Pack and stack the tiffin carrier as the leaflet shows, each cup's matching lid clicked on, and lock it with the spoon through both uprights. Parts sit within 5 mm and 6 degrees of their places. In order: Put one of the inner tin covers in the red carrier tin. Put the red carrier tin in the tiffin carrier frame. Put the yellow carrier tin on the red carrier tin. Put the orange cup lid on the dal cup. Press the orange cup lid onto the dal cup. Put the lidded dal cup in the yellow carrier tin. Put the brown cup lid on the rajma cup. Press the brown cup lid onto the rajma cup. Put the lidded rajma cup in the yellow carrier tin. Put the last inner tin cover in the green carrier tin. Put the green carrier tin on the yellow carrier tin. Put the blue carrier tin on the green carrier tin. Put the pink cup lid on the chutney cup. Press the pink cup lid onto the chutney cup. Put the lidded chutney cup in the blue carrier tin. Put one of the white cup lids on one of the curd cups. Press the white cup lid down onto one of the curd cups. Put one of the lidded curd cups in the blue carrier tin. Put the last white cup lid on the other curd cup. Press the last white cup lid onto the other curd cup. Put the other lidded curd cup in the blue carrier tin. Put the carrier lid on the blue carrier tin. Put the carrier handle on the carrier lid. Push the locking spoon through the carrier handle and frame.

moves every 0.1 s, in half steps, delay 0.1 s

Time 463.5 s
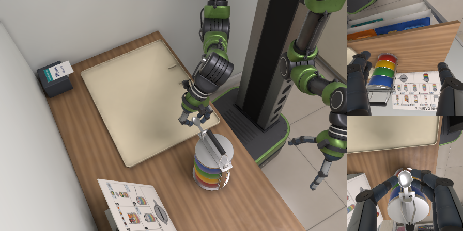C557 R510729393503600502588496547023t500478645i512519646m488519647e531709479 L591731355458591492519500402126t500575645i512426647m488426647e603726450

R515498479
R514498478
R510498485
R505498494
hold
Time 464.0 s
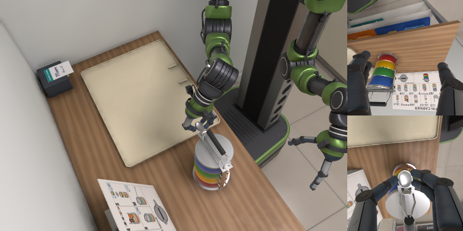C557 R512729389503600502588496547023t500478645i512519646m488519647e531707476 L591731355458591492519500402126t500575645i512426647m488426647e603726450

hold
Ri500499500m500497499
Rt500501500m500499500
Rt500499500i500501500m500501500
Rt500498500i500502500m500502500
Rt500496500i500504500m500504500
Ri500504500m500504500
